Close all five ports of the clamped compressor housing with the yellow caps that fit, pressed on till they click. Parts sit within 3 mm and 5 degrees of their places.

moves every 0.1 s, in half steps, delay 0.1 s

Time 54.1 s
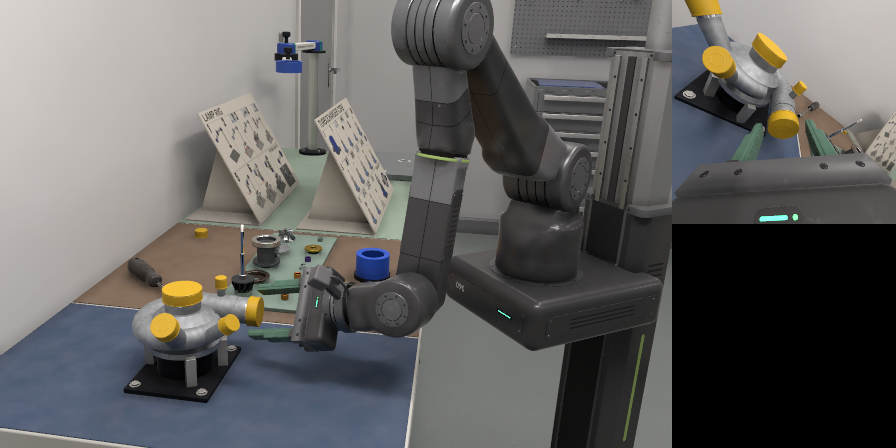C519 R473611480413526541512429570060e534507472

R571486489
R575474488
R567460490
R547462493
R521480499
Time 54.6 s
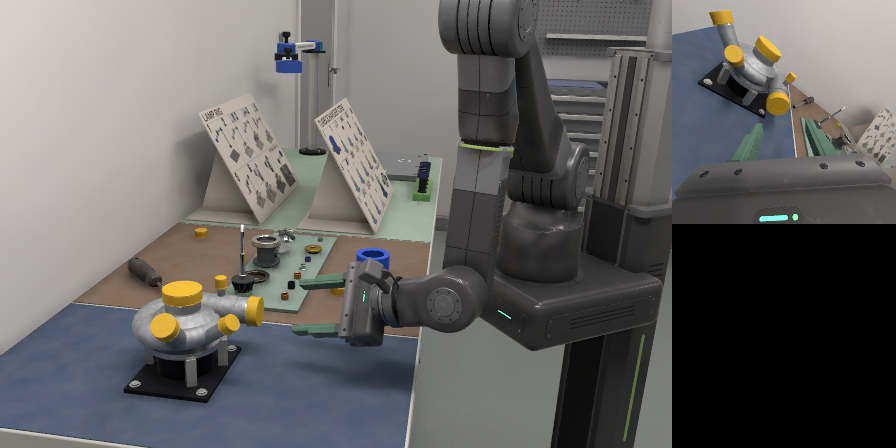C519 R490606477413526541512429570060e548502466

hold
hold
hold
hold
hold
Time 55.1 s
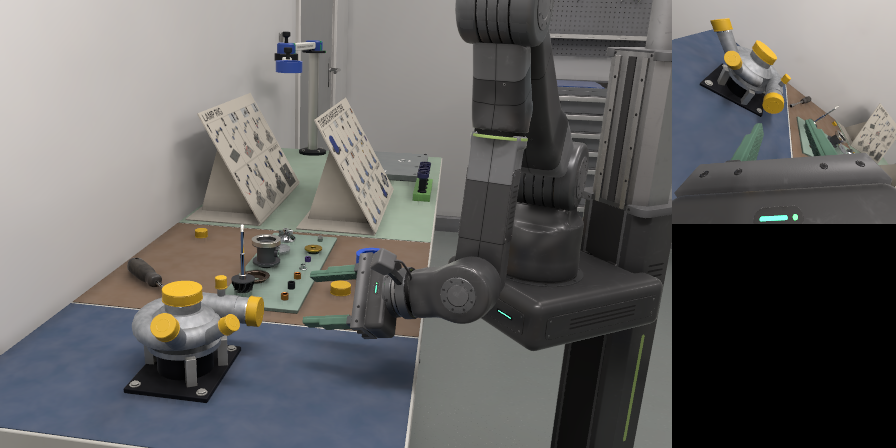C519 R492604476413526541512429570060e551499466

hold
hold
hold
hold
hold
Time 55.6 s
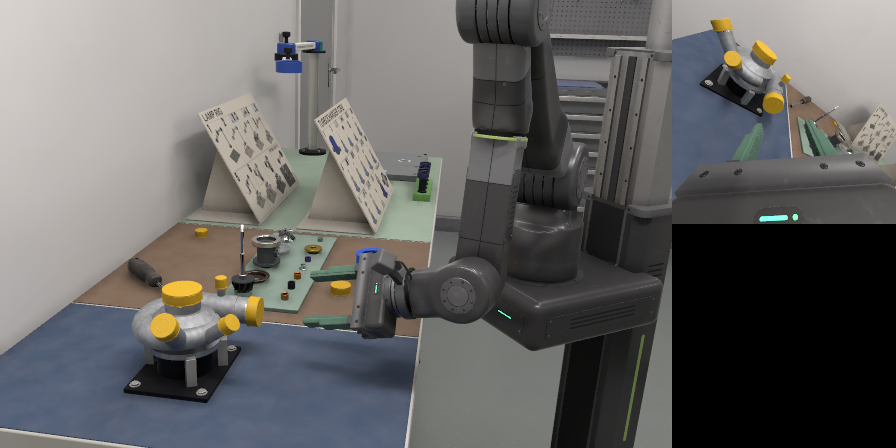C519 R492604476413526541512429570060e551499466

done
